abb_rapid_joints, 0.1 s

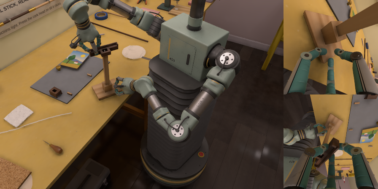R joints 131 41 -109 94 -107 142 -78, 413 -265 318, -24 -7 -97, -26 -96 14, 25, tips 0 -14 149, 19 15 147, -19 15 148. L joints 55 6 -83 118 -159 66 6, 319 -239 40, 8 -82 -57, 5 -57 82, 24, tips 0 20 147, 17 -10 147, -17 -10 147. Torso joints 387. Base. Camera 862 524 921, -48 -51 -71, -72 69 0
T_ROB_R: MoveAbsJ [131.2,41.4,-109.0,93.8,-106.8,141.8,-78.0], vmax, fine, tool0;
T_ROB_R: g_MoveTo 25.5;
T_ROB_R: Set_thumb [0.0,-14.3,149.3];
T_ROB_R: Set_index [18.7,14.8,147.4];
T_ROB_R: Set_middle [-19.1,14.6,147.9];
T_ROB_L: MoveAbsJ [55.2,5.5,-82.9,117.8,-158.7,65.6,5.5], vmax, fine, tool0;
T_ROB_L: g_MoveTo 23.9;
T_ROB_L: Set_thumb [0.0,19.7,146.7];
T_ROB_L: Set_index [17.5,-10.1,146.8];
T_ROB_L: Set_middle [-17.3,-10.1,146.8];
Set_torso [386.7];
Set_base [0.0,0.0,0.0];

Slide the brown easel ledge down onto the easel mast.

T_ROB_R: MoveAbsJ [126.2,44.5,-106.7,98.7,-107.1,137.2,-72.4], vmax, fine, tool0;
T_ROB_R: g_MoveTo 11.0;
T_ROB_R: Set_thumb [0.0,14.1,132.4];
T_ROB_R: Set_index [12.8,-4.6,141.0];
T_ROB_R: Set_middle [-10.4,-6.1,140.4];
T_ROB_L: MoveAbsJ [55.1,5.5,-83.1,117.4,-158.6,65.4,5.4], vmax, fine, tool0;
T_ROB_L: g_MoveTo 28.4;
T_ROB_L: Set_thumb [0.0,19.5,146.9];
T_ROB_L: Set_index [17.5,-13.1,147.8];
T_ROB_L: Set_middle [-18.4,-15.1,148.4];
Set_base [0.0,0.1,0.0];
